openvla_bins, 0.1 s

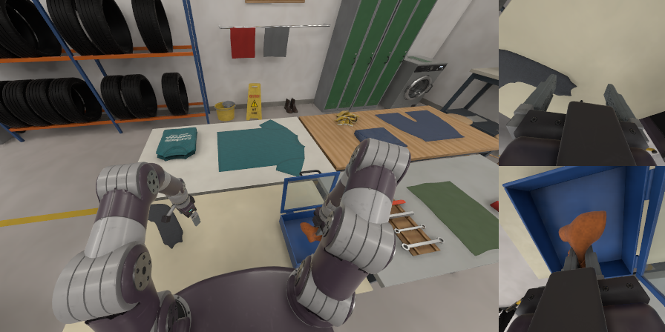R 308 287 744, -1 72 70, -14 -69 71, 17. L -278 235 775, -1 70 72, 81 42 -40, 94. Base. Camera 1652, 0 -70 -71

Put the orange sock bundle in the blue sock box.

128 136 137 128 128 128 25 128 128 128 128 128 128 255 128 128 128
